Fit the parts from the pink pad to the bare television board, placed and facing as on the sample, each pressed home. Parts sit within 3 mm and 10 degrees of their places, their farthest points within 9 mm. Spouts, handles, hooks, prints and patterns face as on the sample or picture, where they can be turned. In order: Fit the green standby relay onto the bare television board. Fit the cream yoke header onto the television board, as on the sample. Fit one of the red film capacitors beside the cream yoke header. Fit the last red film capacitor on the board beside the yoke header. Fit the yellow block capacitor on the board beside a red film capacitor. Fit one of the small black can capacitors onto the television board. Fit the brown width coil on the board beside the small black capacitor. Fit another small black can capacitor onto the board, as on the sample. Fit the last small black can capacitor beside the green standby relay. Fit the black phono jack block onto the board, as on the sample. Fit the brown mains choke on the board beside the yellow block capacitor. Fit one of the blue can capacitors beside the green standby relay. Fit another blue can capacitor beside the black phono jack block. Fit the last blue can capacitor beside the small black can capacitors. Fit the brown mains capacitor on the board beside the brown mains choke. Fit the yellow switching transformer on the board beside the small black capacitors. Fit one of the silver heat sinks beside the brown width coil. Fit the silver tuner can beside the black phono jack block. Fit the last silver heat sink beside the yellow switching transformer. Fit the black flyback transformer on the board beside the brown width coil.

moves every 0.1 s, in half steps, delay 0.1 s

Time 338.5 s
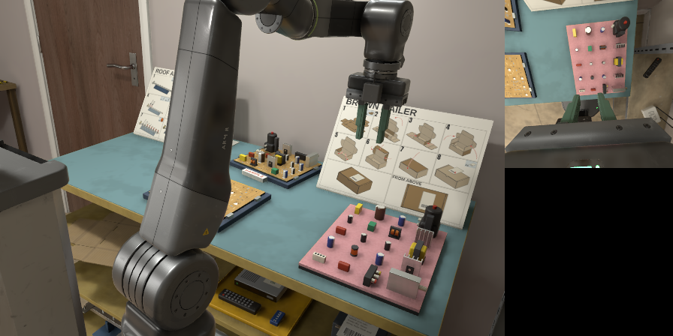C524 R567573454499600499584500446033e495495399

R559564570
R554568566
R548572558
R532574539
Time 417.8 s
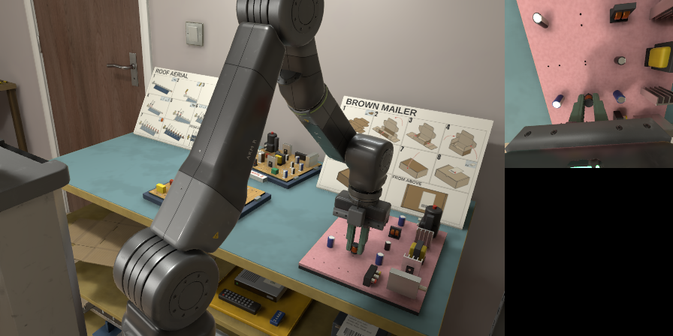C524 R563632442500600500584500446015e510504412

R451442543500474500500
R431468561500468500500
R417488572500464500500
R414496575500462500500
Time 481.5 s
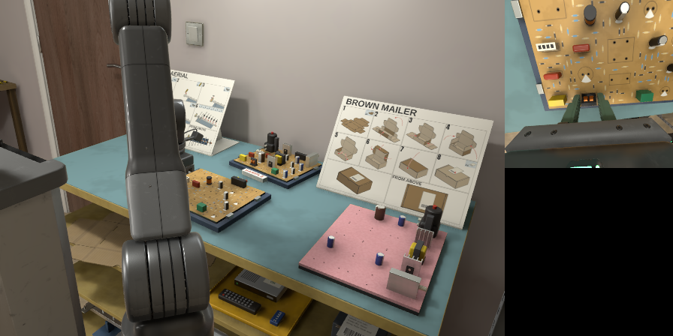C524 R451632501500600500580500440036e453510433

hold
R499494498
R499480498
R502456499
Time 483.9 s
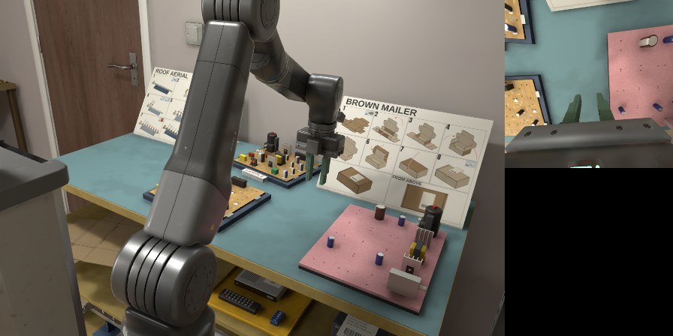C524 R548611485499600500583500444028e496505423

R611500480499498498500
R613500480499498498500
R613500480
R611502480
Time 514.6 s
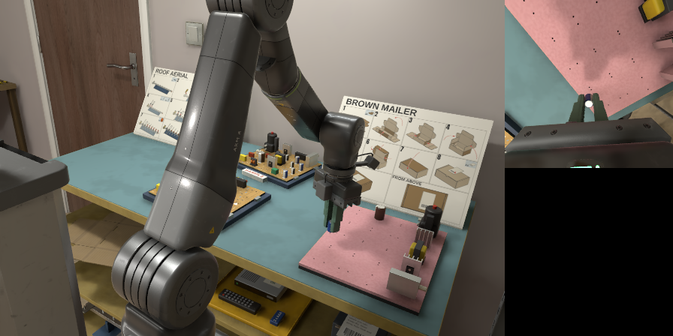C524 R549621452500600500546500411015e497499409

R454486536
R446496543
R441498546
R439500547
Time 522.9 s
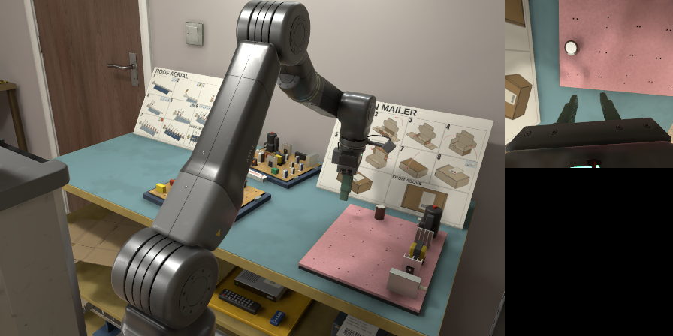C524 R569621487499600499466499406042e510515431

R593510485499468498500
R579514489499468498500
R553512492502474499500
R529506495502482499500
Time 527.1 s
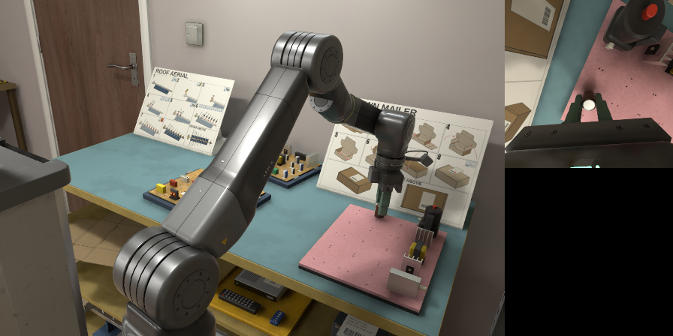C524 R590630484500600500495500400024e525527434

R435436512500478500500
R406460518500470500500
R391482519500466500500
R388492521500466500500
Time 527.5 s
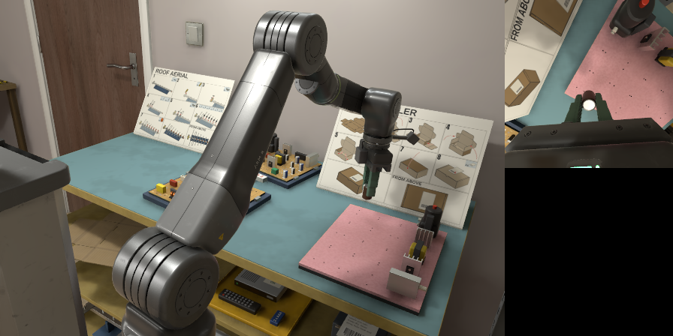C524 R574617487500600500513500401024e512516430

R388498521500466500500
R388498521500466500500
R387498520501464502500
R387498520499464503500
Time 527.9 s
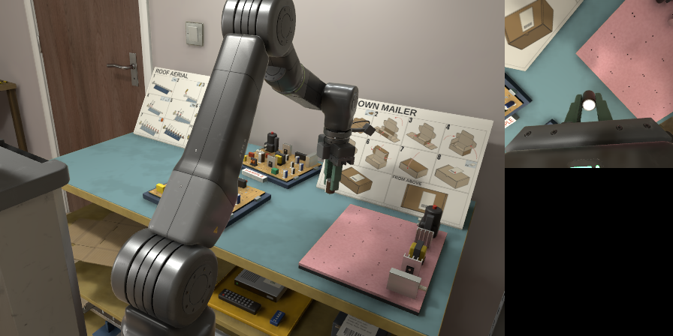C524 R554617491501600500535500406024e502511430

R387498520498466501500
R388500521500466500500
R388498521501466502500
R387498520501466502500
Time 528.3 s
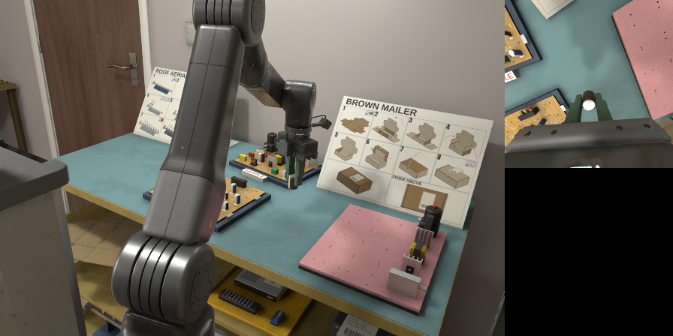C524 R530617496501600499558499418024e490507429

R388498521500466500500
R387498520500466500500
R389500520501466502500
R389500520501466502500
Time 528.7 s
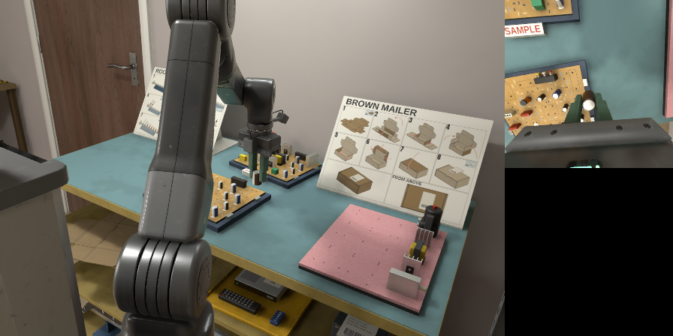C524 R505617500501600499576499435024e479506429

R389498520501466502500
R387498520500466500500
R388502519500466500500
R391508519501466502500
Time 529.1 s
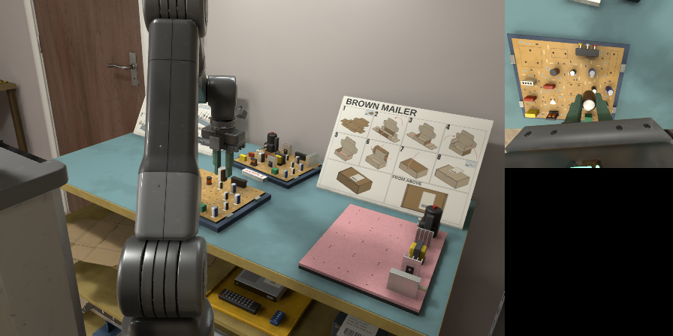C524 R478617506501600500592499460024e465506431

R405512516501466502500
R422512513501468502500
R451510508500476500500
R476506502500486500500
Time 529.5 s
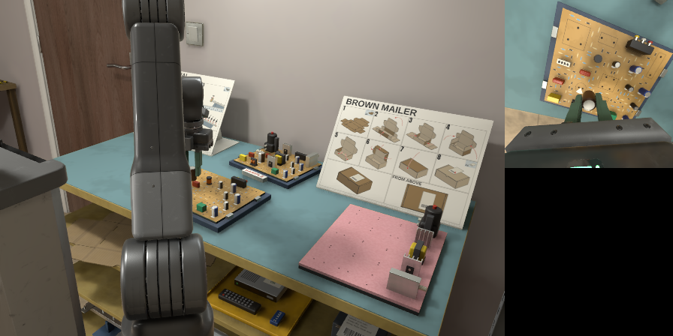C524 R461620509501600500598500480024e459508433

R493500500501492502500
R499498498
R502498499500500500500
hold
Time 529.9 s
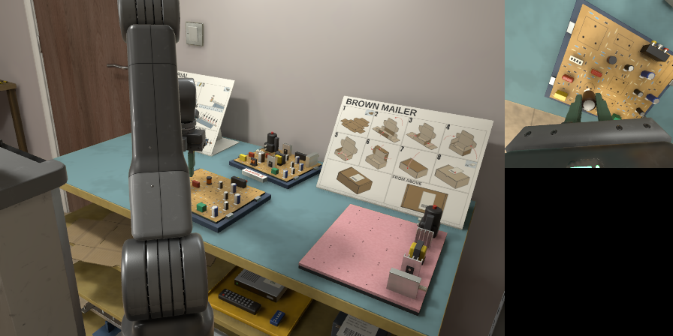C524 R457620510500600500599500488024e457509433

R501500497
R501508497
R500518500
R500528500
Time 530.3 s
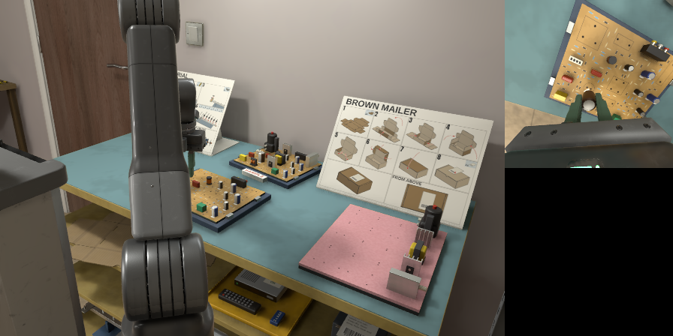C524 R457622510500600500599500488024e457510435

R502532499
R502526499
R502516499
R501510497
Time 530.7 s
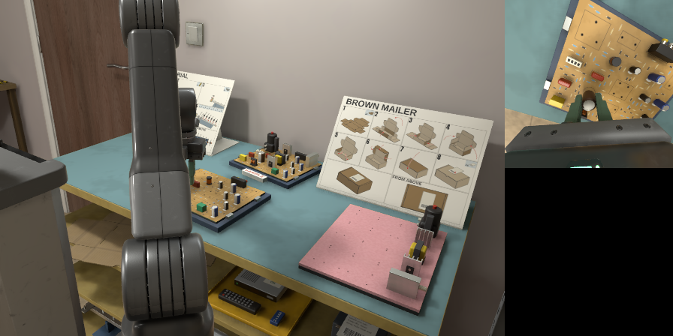C524 R457628510500600500599500488024e457512437

R501510497
R501514497
R501520497
R499528498
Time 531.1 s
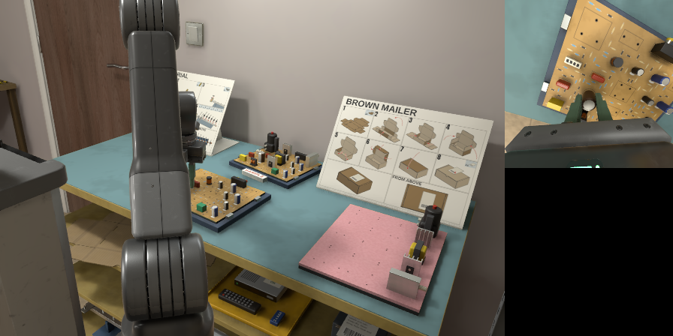C524 R458630510500600500599500488024e456513438

R499532498
R501534497
hold
R501526497
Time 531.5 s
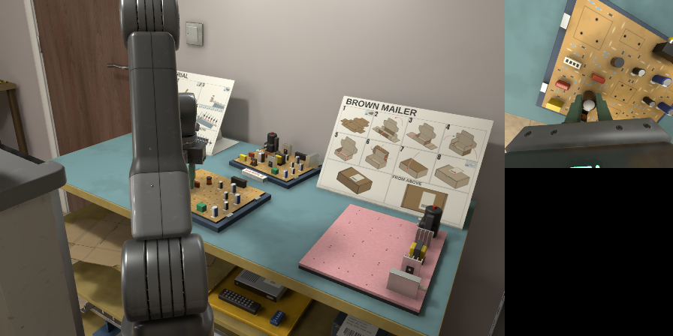C524 R458630510500600500599500488024e456513439

R501518497
hold
R501516497
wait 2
R499506498
R499498498
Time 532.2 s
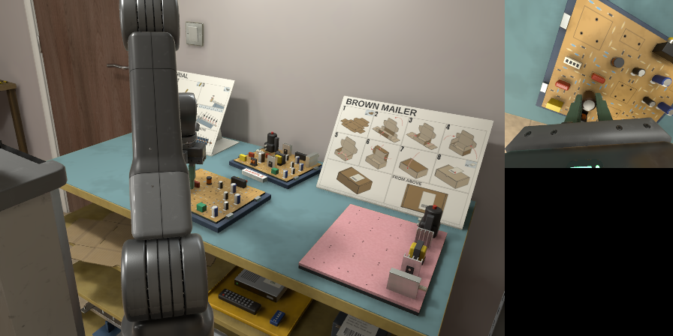C524 R458630510500600500599500488024e456513439

hold
R501496497
hold
hold
R501496497500500500512
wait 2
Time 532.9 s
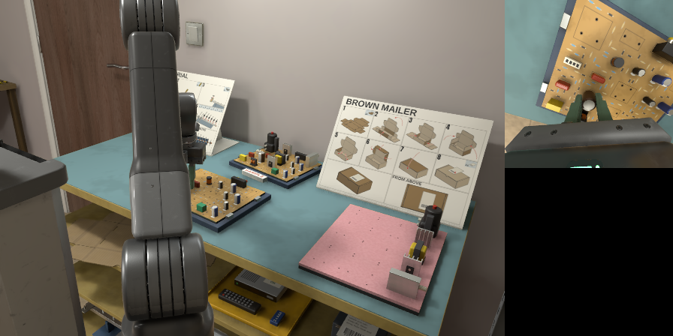C524 R458630510501600500599499487024e456513438

hold
hold
hold
R499492498
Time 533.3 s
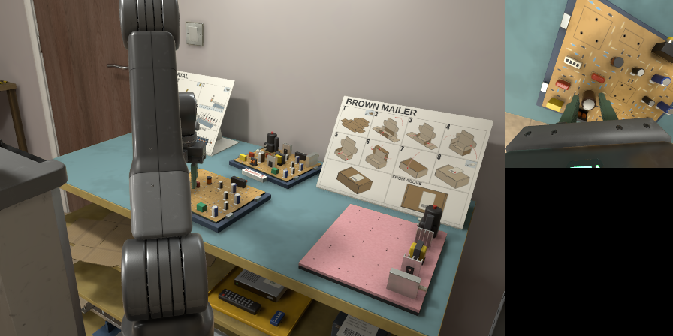C524 R458630510501600500599499488036e456513438

R499480498
R501464497
R502452496
R514456492500500500513
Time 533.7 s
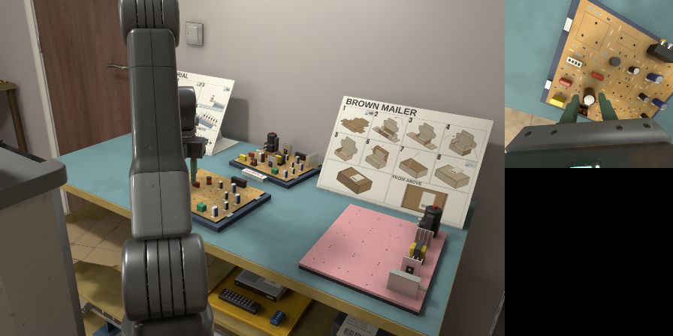C524 R457625510501600500599499488036e457511436

R533476481
R558492469500502500500
R582498457500504500500
R595498449500506500500
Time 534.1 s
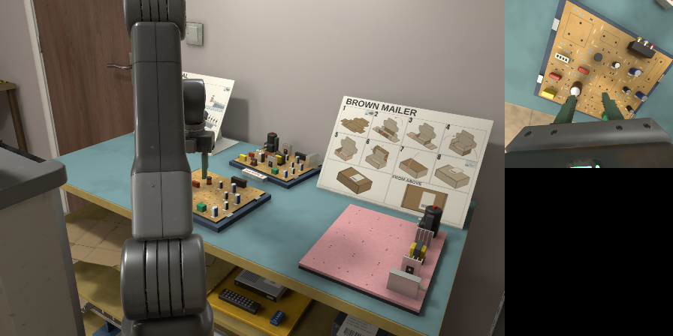C524 R469620505500600500599500486049e463506430

R599500447500506500500
R599500447500508500500
R599498447500510500500
R599498447500510500500
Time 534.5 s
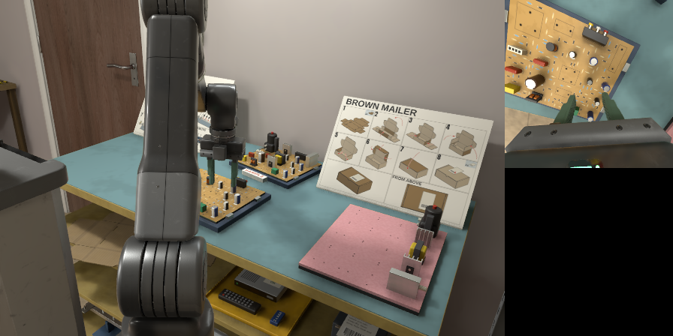C524 R487620495500600500598500481049e470503426

R599498447499512498500
R600500449499512498500
R600498449500510500500
R600498449500510500500
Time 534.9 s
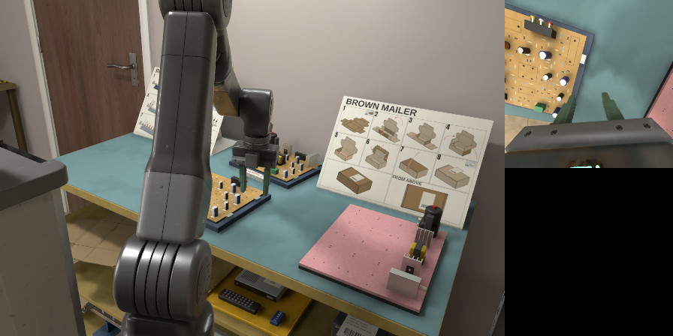C524 R511620483500600500596500472049e481501420

R599498447499512498500
R597500448499512498500
R597500448499510498500
R600500449500510500500
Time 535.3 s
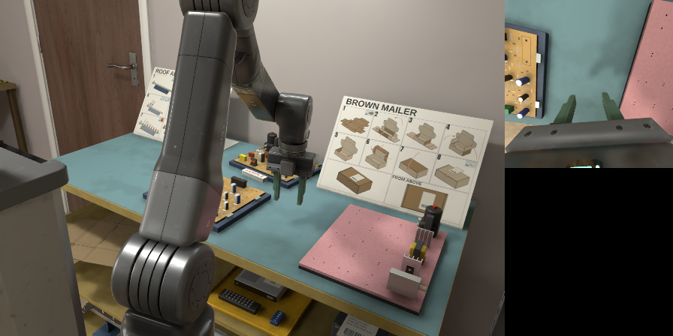C524 R532620473500600500594500465049e490501417

R600498449500512500500
R597498448499512498500
R597498448501510497500
R597498448501510497500
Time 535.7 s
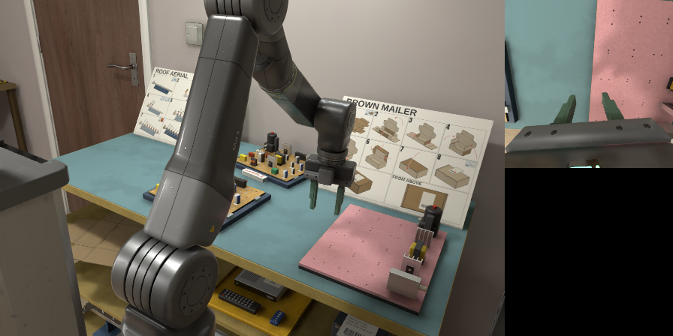C524 R554620462500600500590500457049e500502415

R597498448499512498500
R597500448500512500500
R598500450500510500500
R598502450499508498500
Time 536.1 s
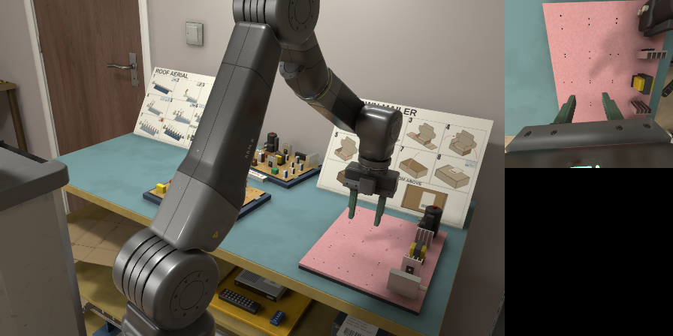C524 R575620451499600500587501450049e512506412

R596506451499508498500
R587510454
R574512459500504500500
R553512472
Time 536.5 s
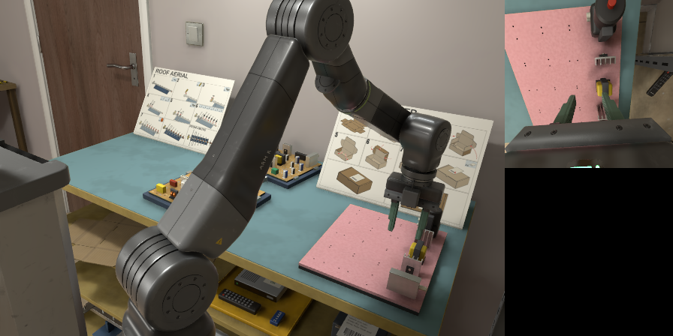C524 R592622443499600500585500447049e521510411

R529508483499502498500
R512502493
hold
hold
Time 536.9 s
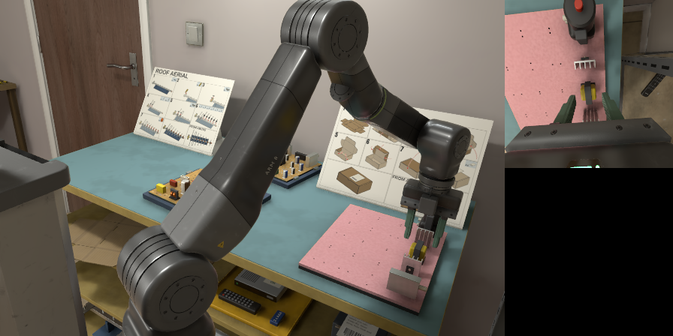C524 R598624439500600499584500446049e527513411

hold
hold
hold
R496498500
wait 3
R497510499
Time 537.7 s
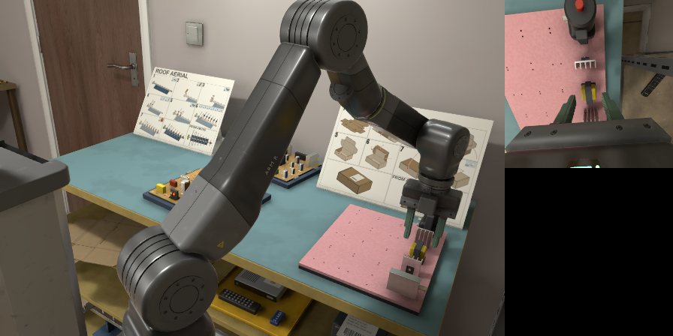C524 R598624439500600499584500446049e527513411

R497522499502500499500
R497536499
R497540499
R497530499
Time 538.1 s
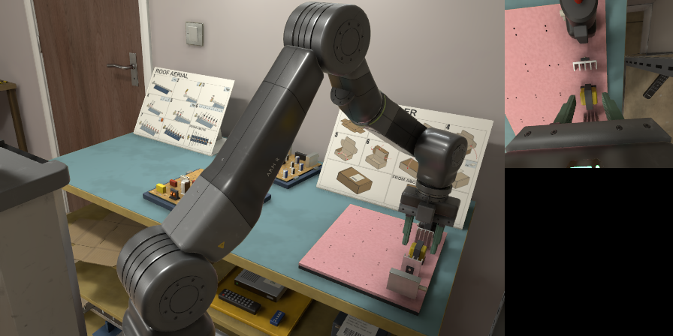C524 R598631439500600500584500446049e529516412

R497514499
R497504499
hold
hold
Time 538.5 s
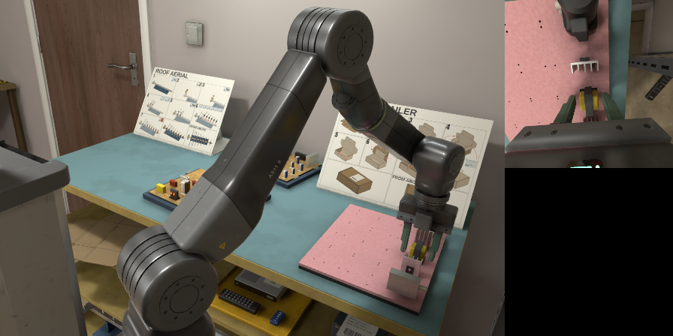C524 R598633439500600500584500446049e530516413

R499496498500500500493
hold
hold
hold
R498500501500500500493
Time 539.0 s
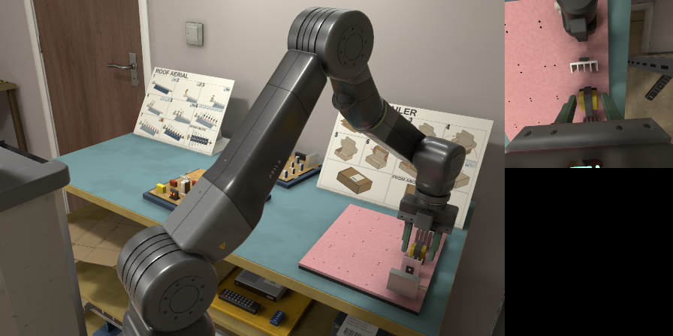C524 R598633439500600500584500446042e530516413

hold
R497498499500500500493
hold
R497498499500500500493
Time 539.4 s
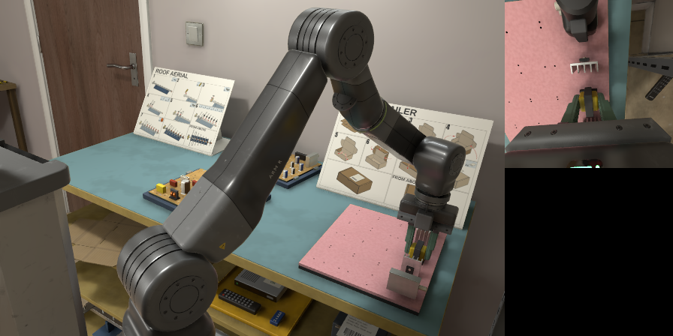C524 R598633439500600500584500446032e530517413

hold
R497498499500500500493
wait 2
R497484499
R497468499
R489444504499496498500
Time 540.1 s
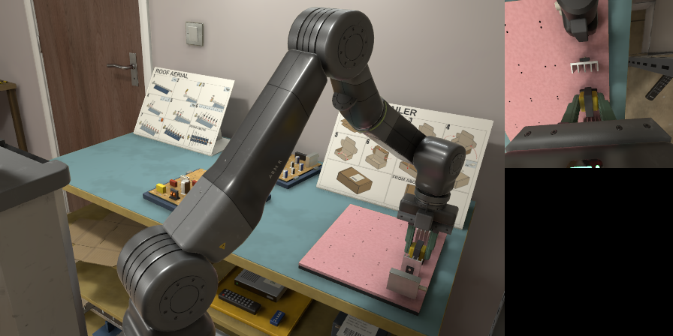C524 R598631439500600500584500446032e529515412

R477426511499490498500
R451426526500482500500
R426444541500474500500
R409470551500470500500
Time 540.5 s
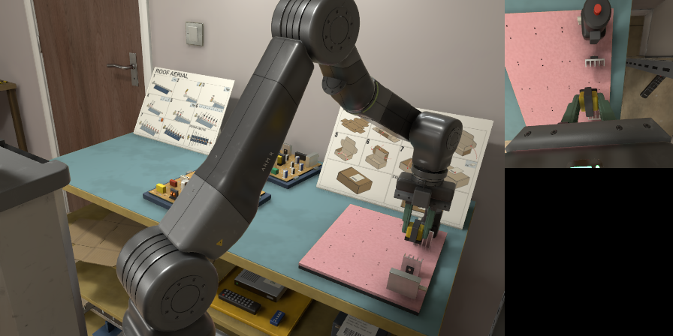C524 R591617443500600500589500454032e518508410

R403488552500468500500
R401496553501468502500
R401498553501468502500
R401498553501468502500
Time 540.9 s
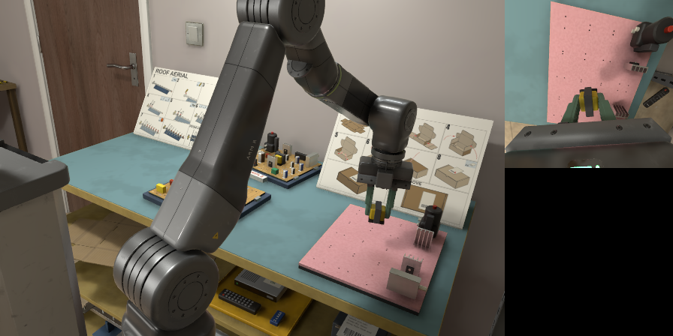C524 R573615453501600500596499473032e509504411

R401498553500468500500
R401498553500468500500
R401498553501468502500
R401498553501468502500
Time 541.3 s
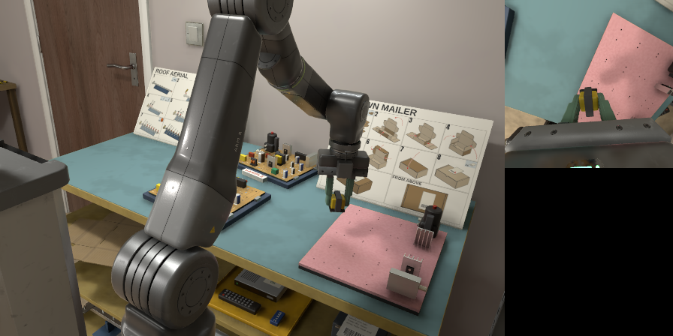C524 R550615466500600500600500500032e496501414

R403500552500468500500
R403500552500468500500
R403498552501468502500
R401496553501466502500
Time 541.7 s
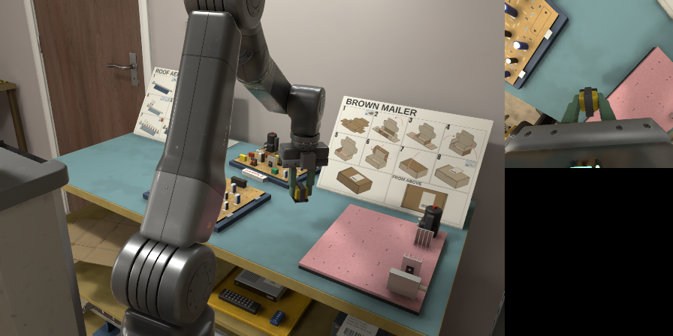C524 R532615476501600499598500520032e489500416

R401498553501468502500
R403498552501468502500
R405498551501468502500
R403498552500468500500
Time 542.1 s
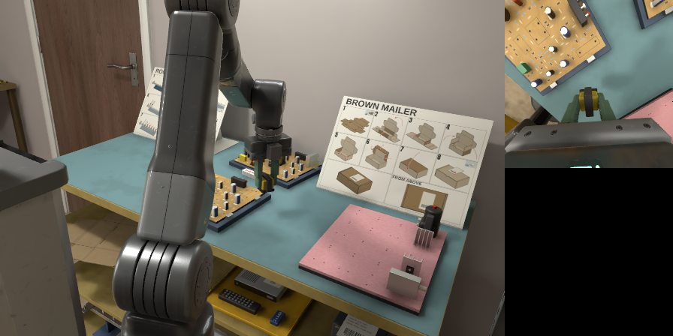C524 R511615488500600500590500543032e480501420

R403500552500468500500
R403504552501468502500
R407508552501468502500
R419510545503468501500
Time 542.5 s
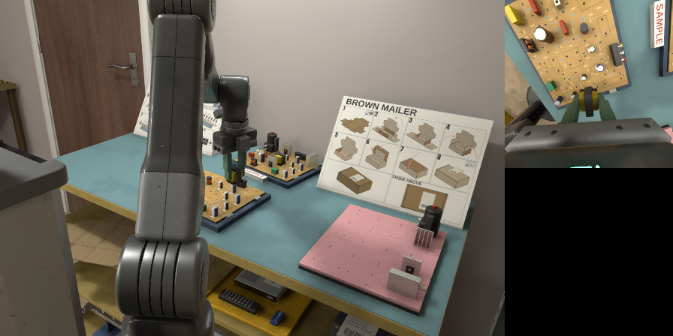C524 R490616499500600499577500564032e472503426

R434512534503470501500
R458508520501478502500
R480504509500488500500
R494500501
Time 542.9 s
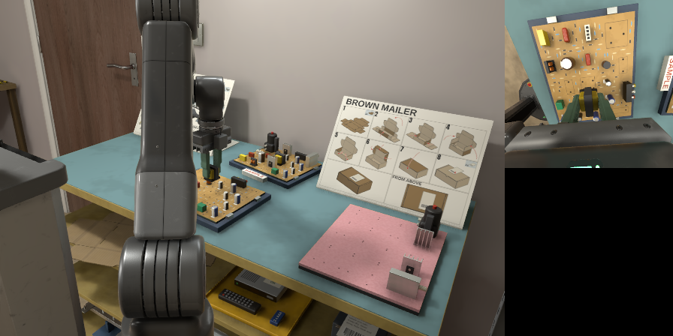C524 R475618508500600500562500579032e465507432

hold
hold
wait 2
R504498495
R506498494
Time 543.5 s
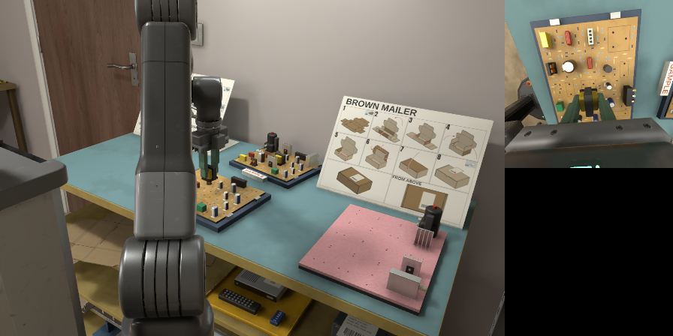C524 R475619508500600500561500579032e465507432

hold
hold
hold
R501504497
R501510497
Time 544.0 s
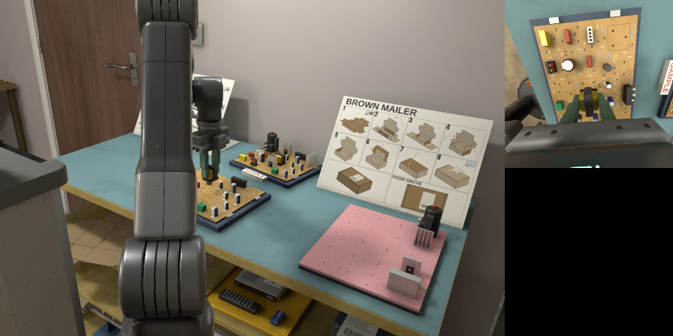C524 R475619508500600500561500579032e466507432

R499524498
R499536498
R499536498
R501528497
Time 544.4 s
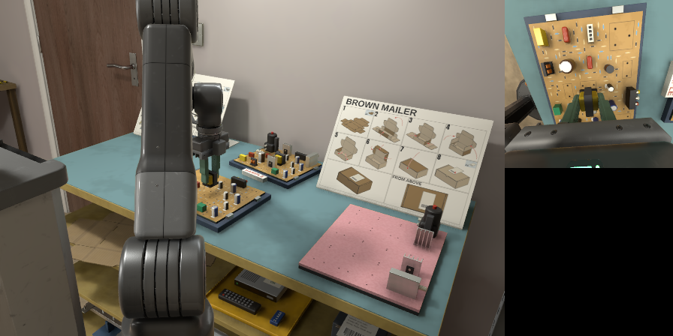C524 R475624508500600500561500579032e465509435

R501518497
R501512497
R501508497
R501510497
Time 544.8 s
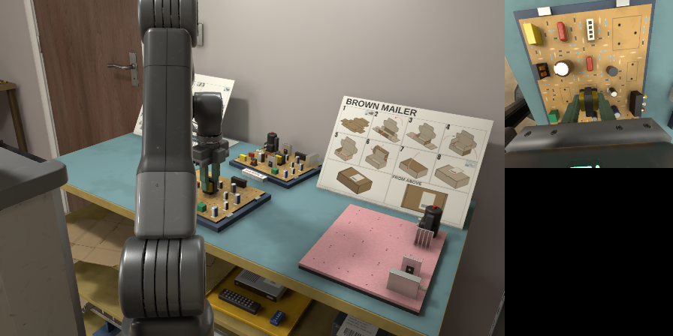C524 R475629508500600500561500579032e465511437

R501514497
R501520497
R501526497
R501536497
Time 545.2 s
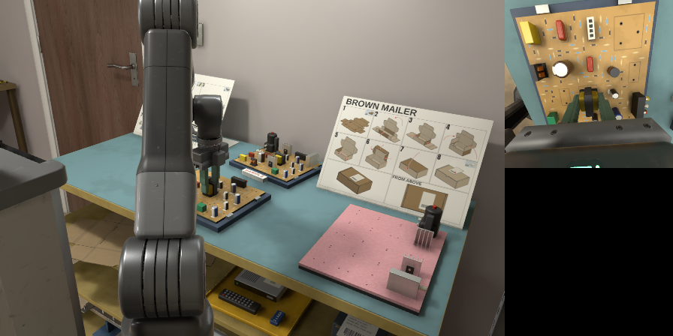C524 R475630508500600501561499579032e465512438

R502538496
hold
R502530496
R502522496
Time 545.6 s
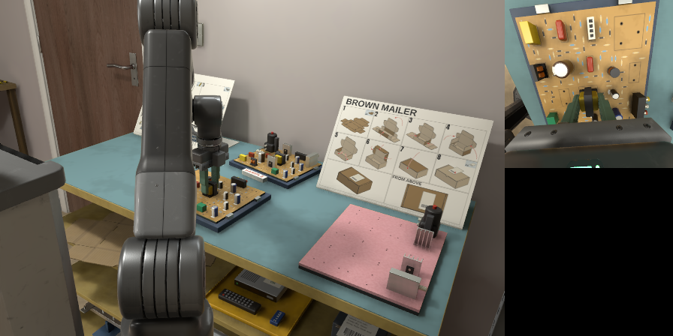C524 R475631508500600500561500579032e465512439

R502520496
hold
hold
R502508496
R502498496
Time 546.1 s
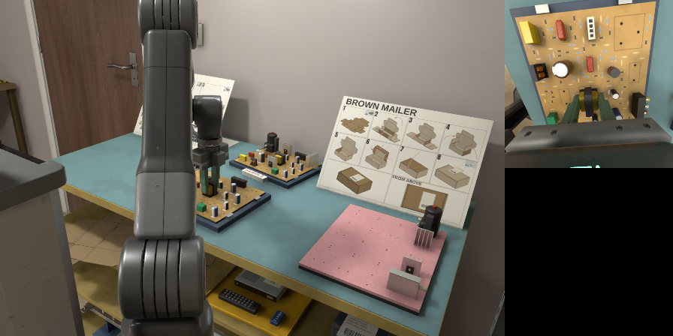C524 R475631508500600500561500579032e465512438

R502496496
hold
hold
R502496496500500500511
hold
